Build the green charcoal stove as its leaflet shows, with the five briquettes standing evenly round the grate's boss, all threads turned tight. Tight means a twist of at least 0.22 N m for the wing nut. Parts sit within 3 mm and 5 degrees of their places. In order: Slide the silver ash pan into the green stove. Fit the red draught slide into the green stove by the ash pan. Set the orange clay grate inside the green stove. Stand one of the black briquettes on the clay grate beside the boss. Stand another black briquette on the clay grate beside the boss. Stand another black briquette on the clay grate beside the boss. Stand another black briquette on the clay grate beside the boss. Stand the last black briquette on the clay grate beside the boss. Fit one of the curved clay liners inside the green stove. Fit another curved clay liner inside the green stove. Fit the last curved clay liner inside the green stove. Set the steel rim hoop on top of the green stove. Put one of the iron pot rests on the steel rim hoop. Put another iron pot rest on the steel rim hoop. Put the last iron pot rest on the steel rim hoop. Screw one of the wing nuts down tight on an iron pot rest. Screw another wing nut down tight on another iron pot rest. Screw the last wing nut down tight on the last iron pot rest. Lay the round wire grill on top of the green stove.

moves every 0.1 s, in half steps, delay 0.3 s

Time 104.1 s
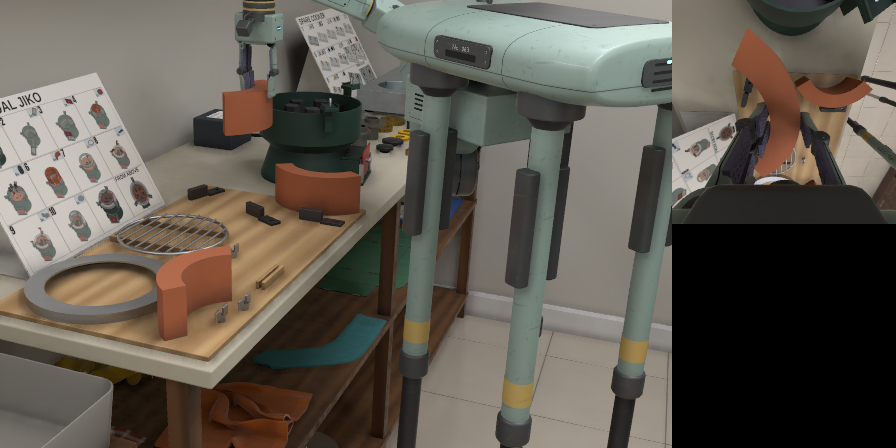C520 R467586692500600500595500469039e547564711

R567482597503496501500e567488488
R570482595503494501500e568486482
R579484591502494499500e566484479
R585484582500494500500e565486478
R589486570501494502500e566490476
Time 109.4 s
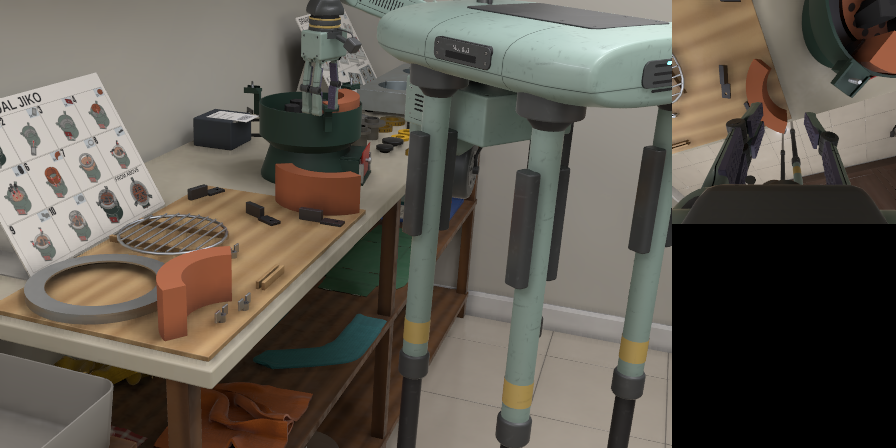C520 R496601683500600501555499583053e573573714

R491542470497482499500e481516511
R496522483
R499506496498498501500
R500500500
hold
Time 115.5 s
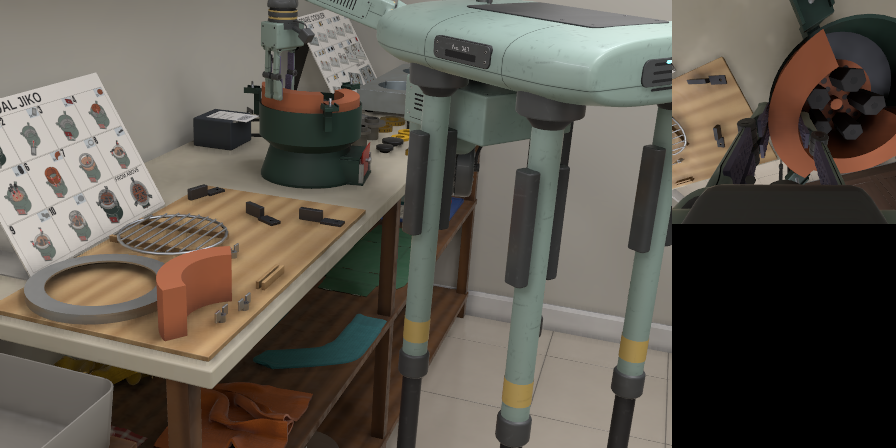C520 R474600727500600500566500575036e558572716

Re497498499
hold
R500494500
R500500500500500500515
hold
hold
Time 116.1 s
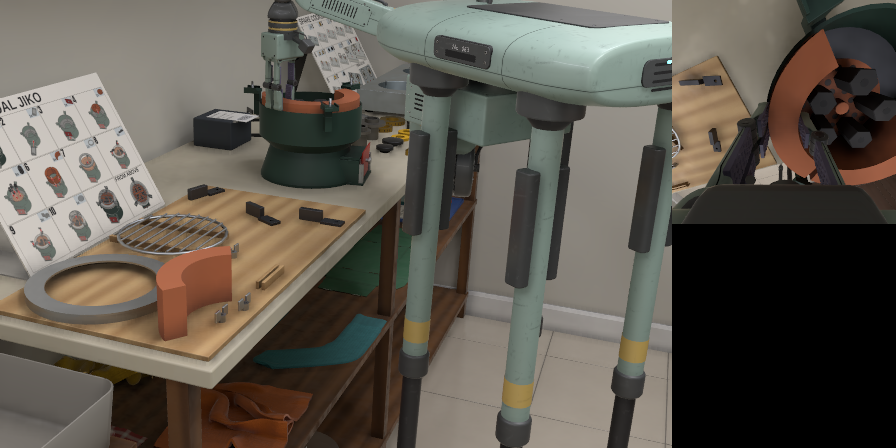C520 R474604727500600500566500575036e558573716

hold
R500496500
R501476497
R498456487500496500500
R492460450500484500500e489476488
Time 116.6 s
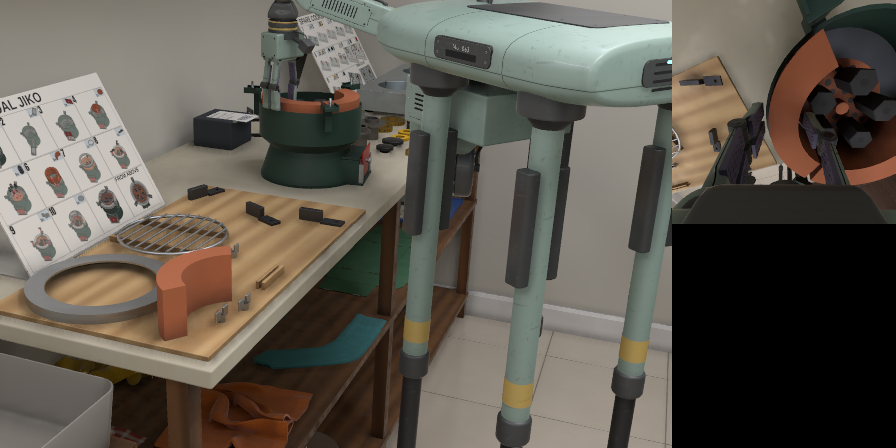C520 R474603727500600500566500575051e558573716

R484476409500472500500e488480489
R480490385500464500500e481486494
R479496381500462500500e475490495
R481504380500462500500
R482510379499462498500
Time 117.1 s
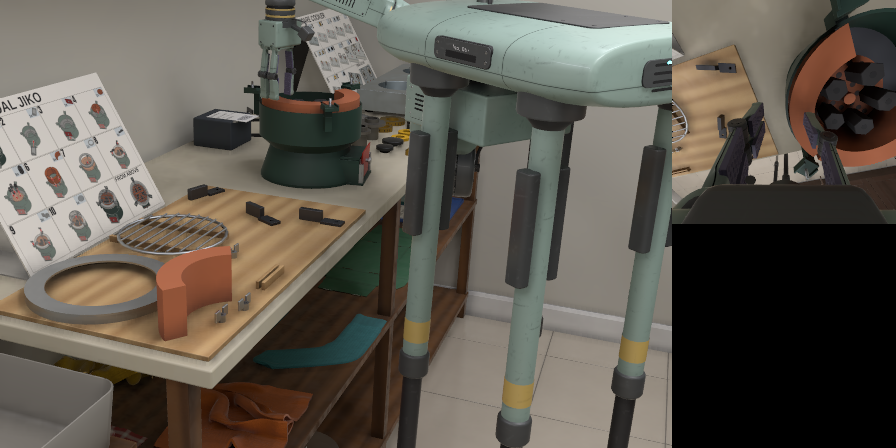C520 R472595713500600500554500584051e555568714

R481514380497464499500
R479518381497464499500e448494492
R480518378497462499500e440492487
R480518378498462501500e433492483
R480518378498462501500e411514486
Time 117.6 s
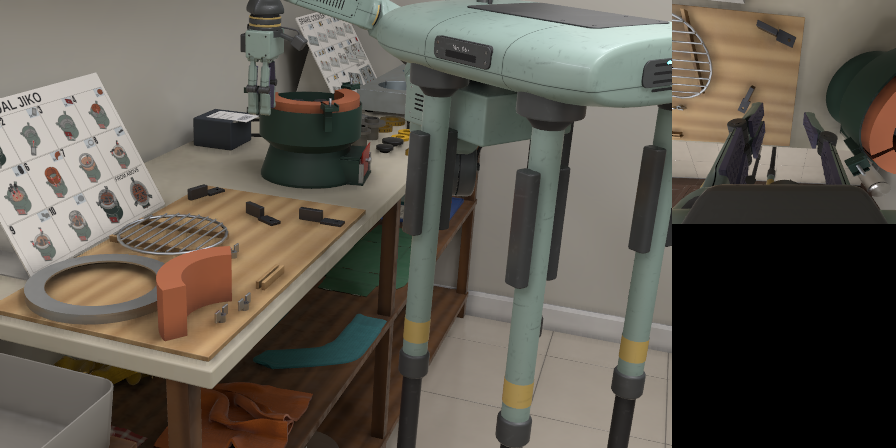C520 R466598677500600501518499598051e543567712

R479518381500462500500e400522481
R480518378497462499500
R480518383497464499500
R482518382498464501500
R479518381498464501500e400518442
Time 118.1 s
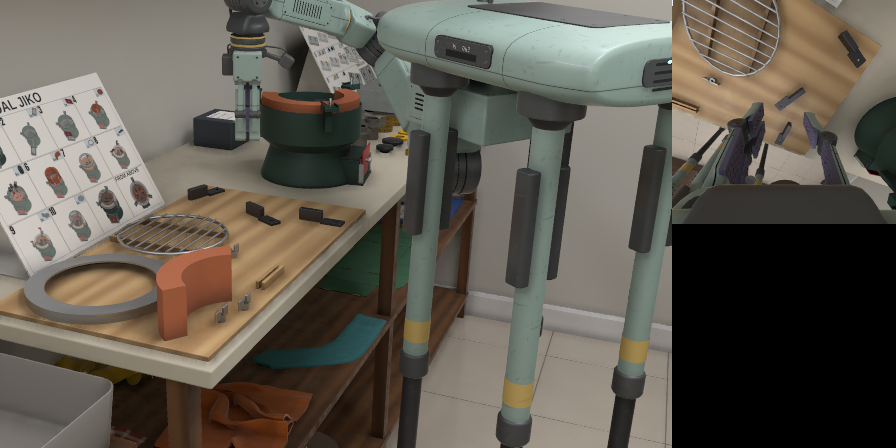C520 R460603644500600501482499598051e520568706

R478518379498462501500e396524433
R479518381500462500500
R481516380498462501500
R481516380498462501500
R479518381498464501500e438504406
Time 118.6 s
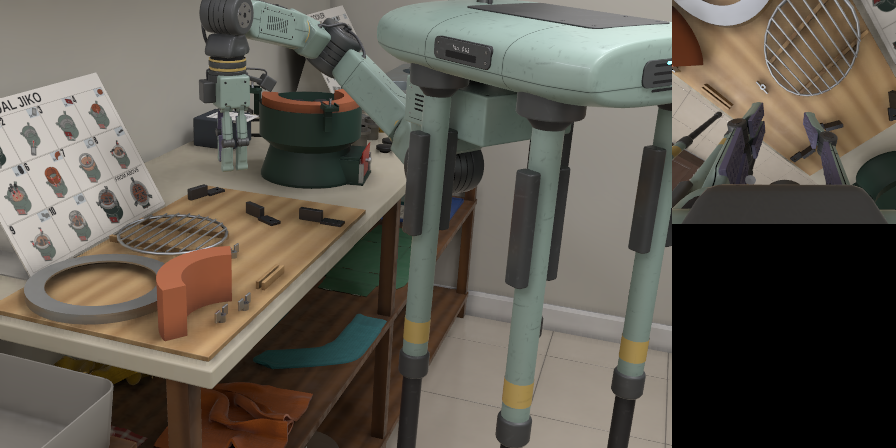C520 R456607614500600501452500588051e494570688

R478520379498464501500e444506400
R479518381498462501500e450510396
R479518381498462501500e456514394
R480518385498464501500e465516396
R480516397498468501500e476516405
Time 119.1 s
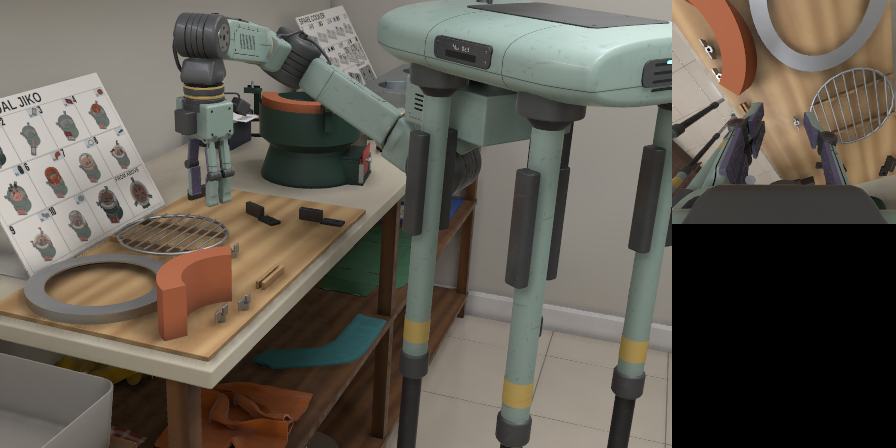C520 R450612578501600501422500563051e477572661

R485512425498476501500
R490506451497484502500
R493502476
R495500493499498503500
hold
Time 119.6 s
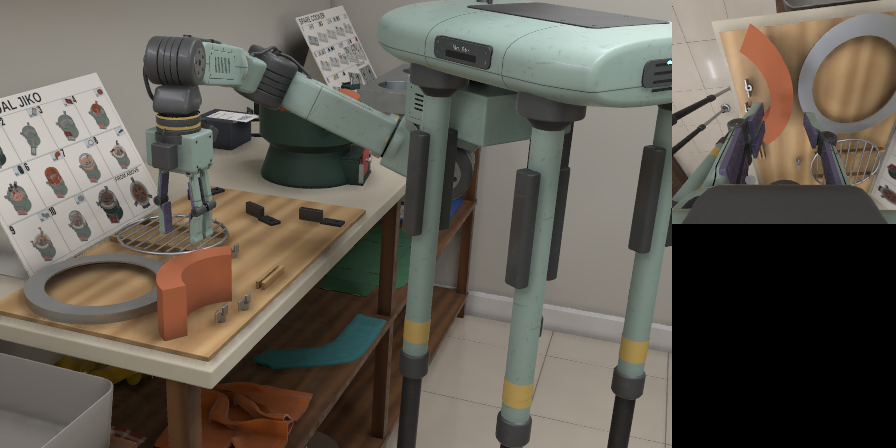C520 R446616555501600501409501541051e471576638

hold
R501518502500500500509
R501536502
R500544500
R500540500e496512508
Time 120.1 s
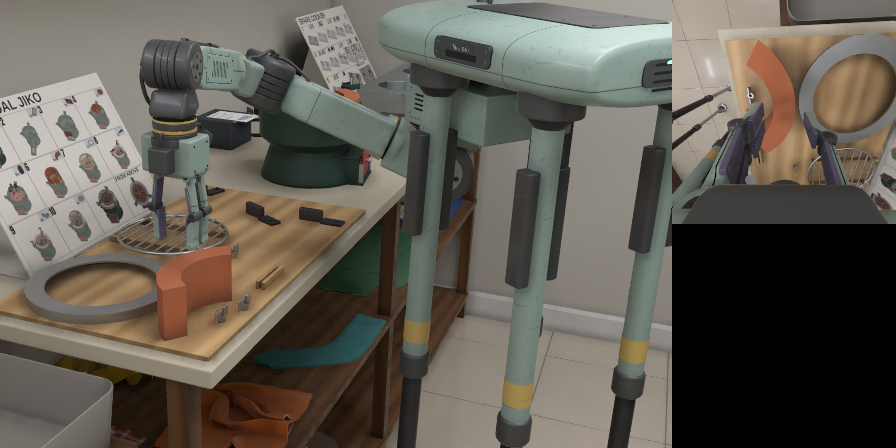C520 R446616553500600500408500540051e470577637

R501536502
R500528500
R498518501
R498506501
hold
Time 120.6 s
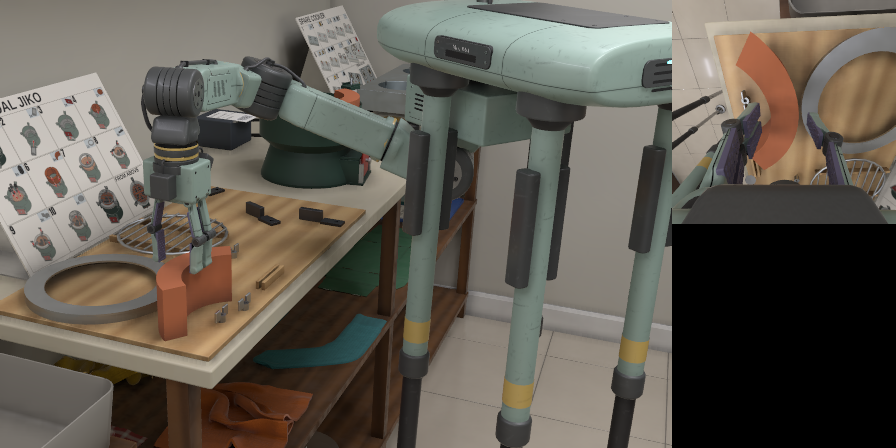C520 R446628553500600500408500539060e469581639

hold
R500500500500500500467
hold
hold
hold
hold
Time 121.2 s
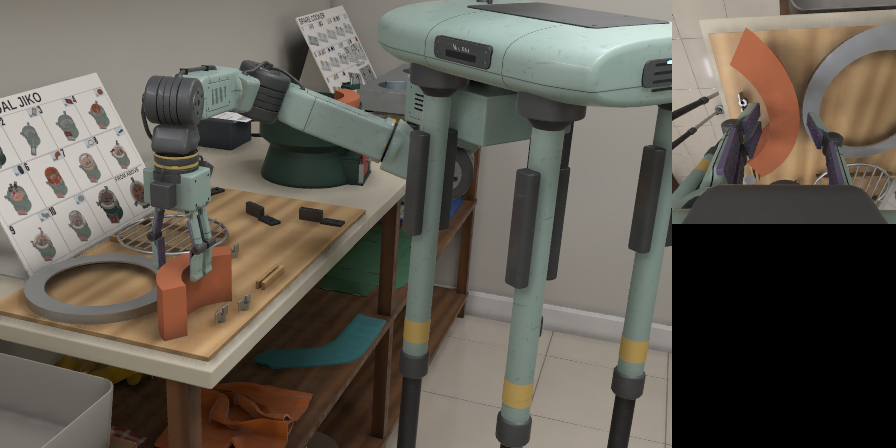C520 R446629553500600500408500539058e468581639

hold
hold
hold
hold
hold
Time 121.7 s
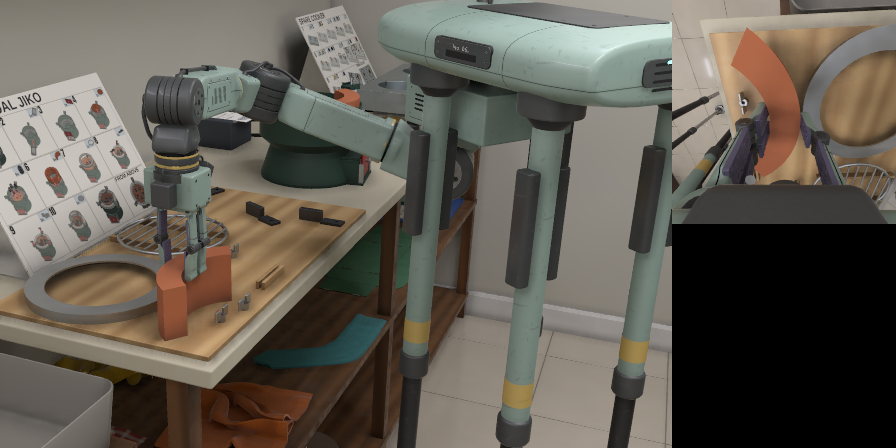C520 R446629553500600500408500539039e468581639

R499486503500502500500
R499462506
R506444530500504500500
R516438569498508501500e519470567
R519444601497510499500e527470596
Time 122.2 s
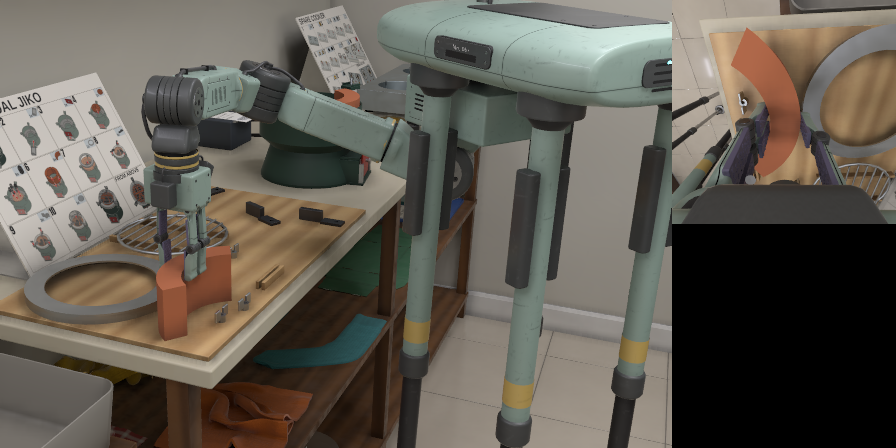C520 R446627554500600501408500540039e469580640

R520452615499512498500e534478606
R523458618501514497500e538484602
R523460615502514499500e545486598
R521460616502512499500e550490594
R521460616501512497500e555494591
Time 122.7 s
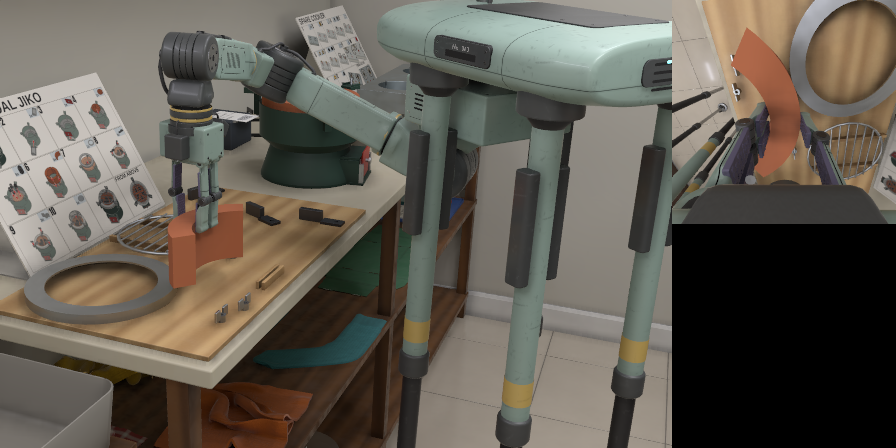C520 R450613580499600499413500549039e477574664

R521460616501514497500e559498586
R521460616502514499500e563500581
R521460616502514499500e566502576
R522460613499512498500e567506570
R520460615499512498500e569510565
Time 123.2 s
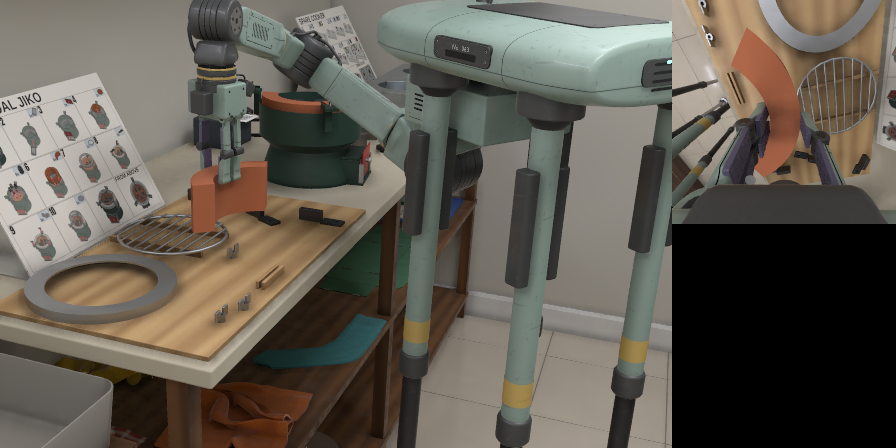C520 R455605609499600500419499559039e492573689

R521460616502514499500e588488558
R521460616502514499500e594480549
R523456618500514500500e587490542
R521458616499514498500e586488533
R520462615499514498500e592474522
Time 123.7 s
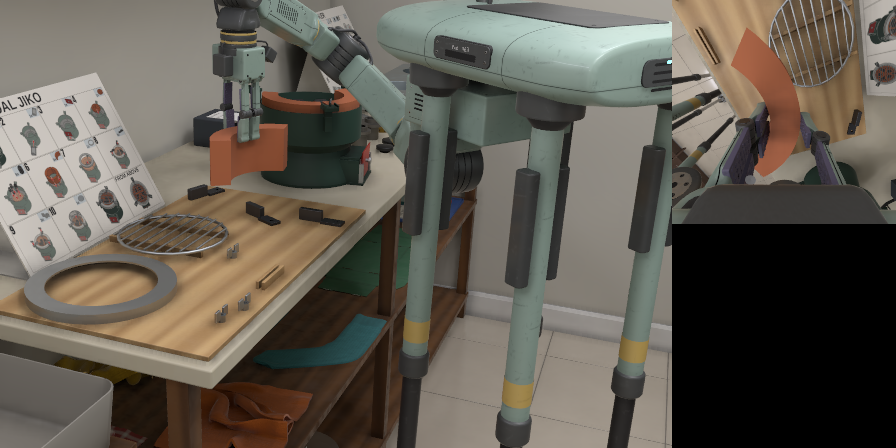C520 R461595640499600500427499568039e514572706

R521460616500514500500e596464512
R523458618500514500500e590462501
R521460619502514499500e580464493
R520464617502514499500e568468490
R521472616501514502500e559476491
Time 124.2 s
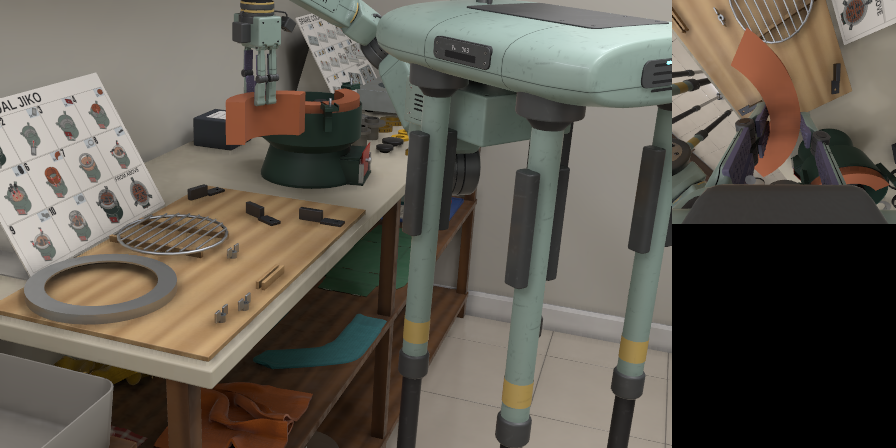C520 R467585672500600500436500577039e538566711

R522482621502514503500e550486495
R523490622502514503500e538496498
R522492621503514501500e525498497
R522492621503514501500e516500499
R523492622504514502500e510504500
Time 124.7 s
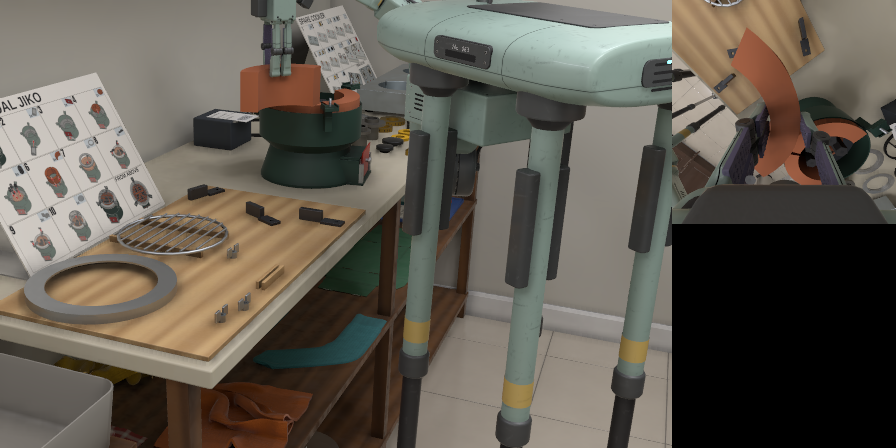C520 R472579705499600501447499585039e553562710

R522494621504514502500e500504500
R523496622504516502500e489504502
R521494619504516502500e477504501
R519494613504514502500e466504499
R516496598504512502500e463502499
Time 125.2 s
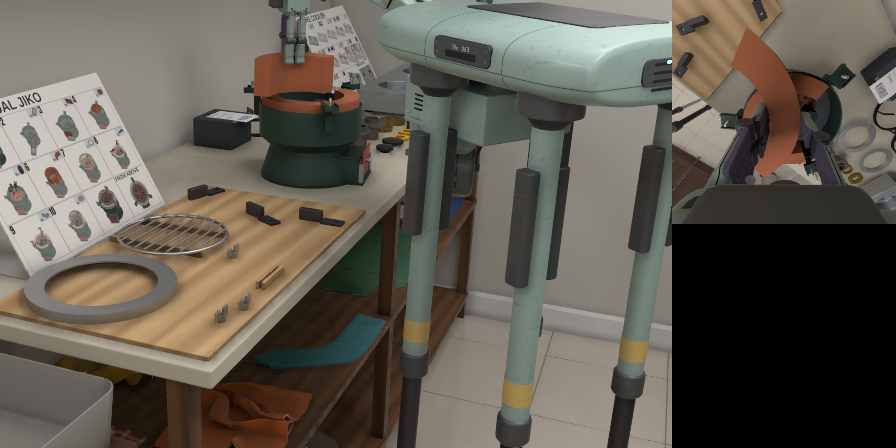C520 R479579738498600503458496591039e554562711

R511496565503508501500e469504497
R507494539e476502497
Re488498496
hold
hold
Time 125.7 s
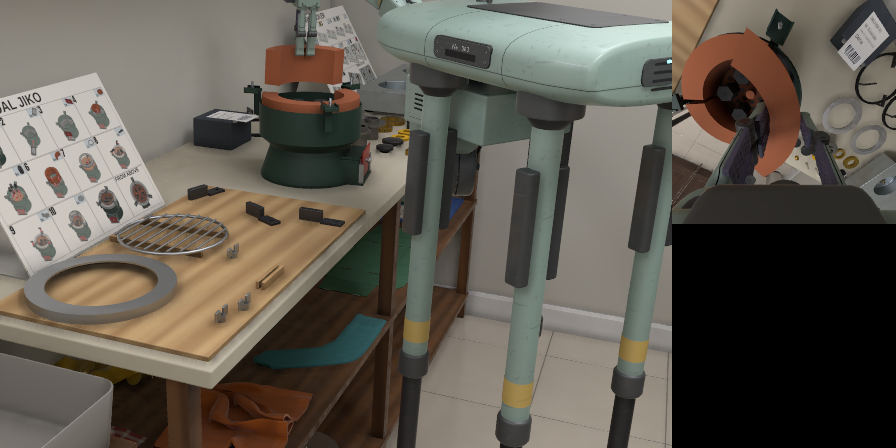C520 R484579764497600505469494595039e546564711

R499494498
hold
R498502501
R497518502496500498500
R497532502495502496500
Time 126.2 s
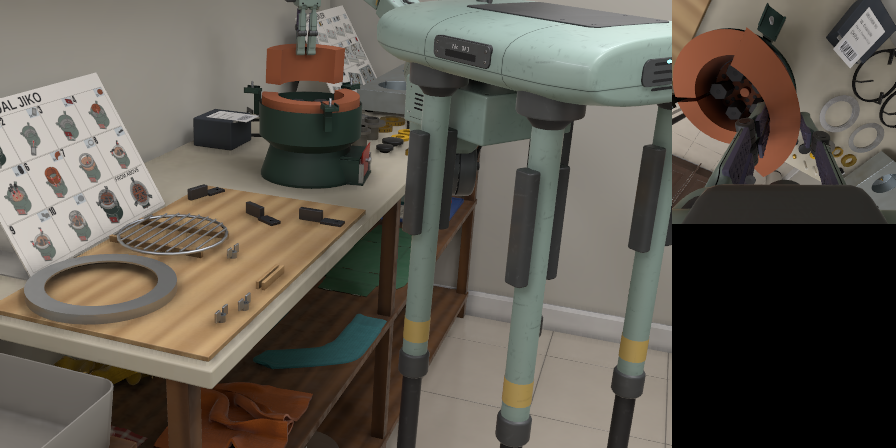C520 R484579764497600506468493595039e546563711

R496536505495500496500
R499532506496500498500
R498524504
R498518504497500499500
R499514503496500498500e496508501
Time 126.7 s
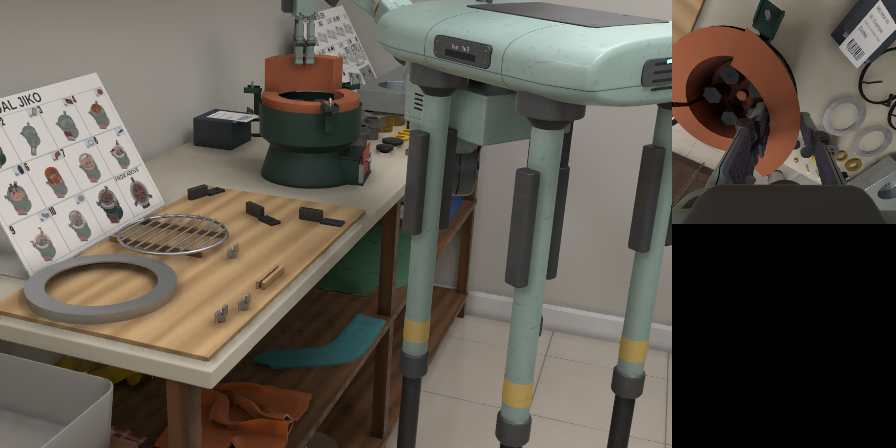C520 R483587766499600503469497595039e546568714

R500518500496500498500e501508502
R500520500e507510503
R502524499e512512507
R501530497e516514506
R502530496e517514508
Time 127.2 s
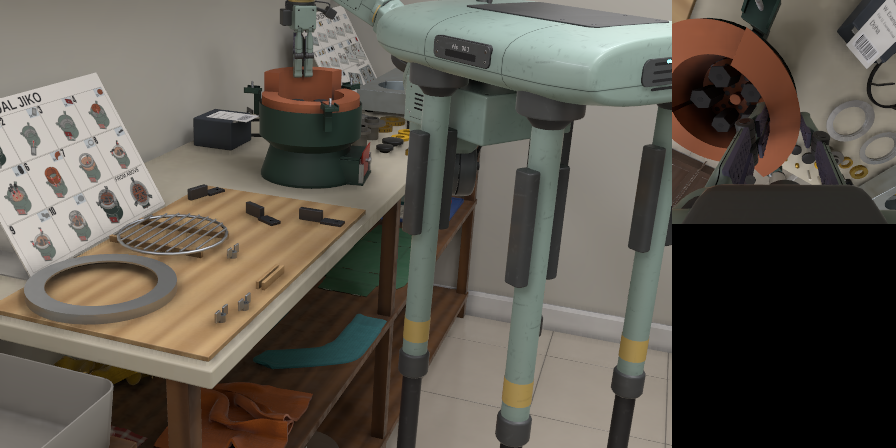C520 R482594767500600501469499595039e547571716

R501522497497500499500e511514505
R502512499e504510502
R502502499e502504499
Re501498497
hold
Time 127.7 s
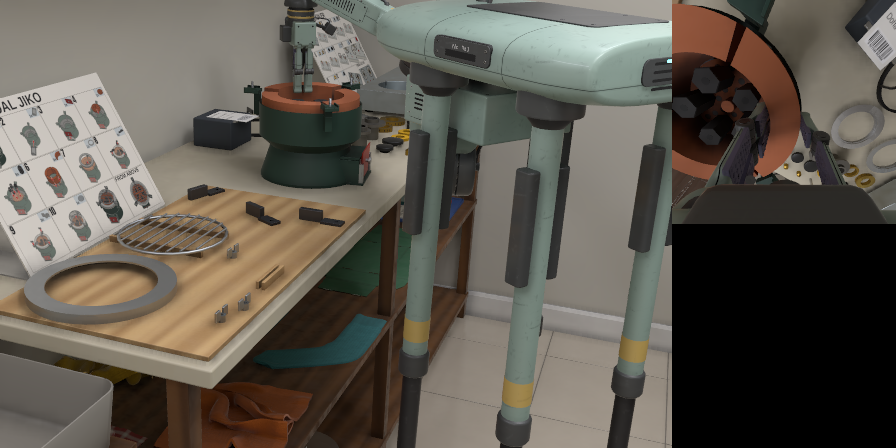C520 R482603767500600500469500595039e550575718

hold
R499500498500500500514
hold
hold
hold
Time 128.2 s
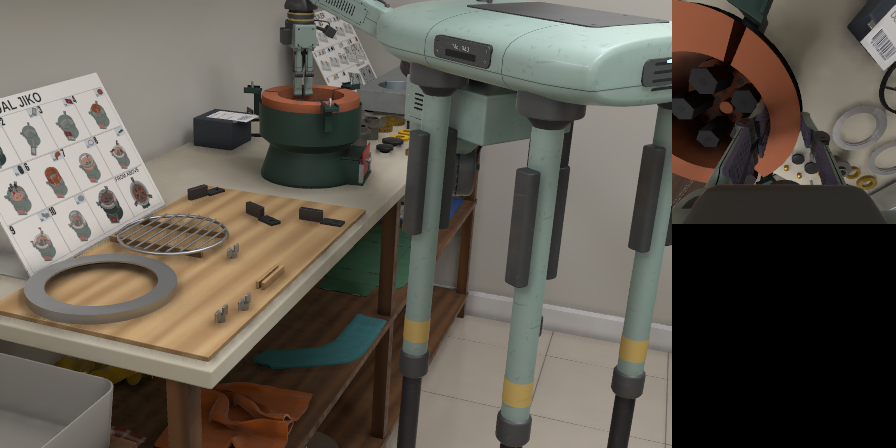C520 R482603766500600500469500595041e551575718

hold
hold
R502486499
R501462497500498500500
R491456470500490500500
R479472427500478500500e516482491
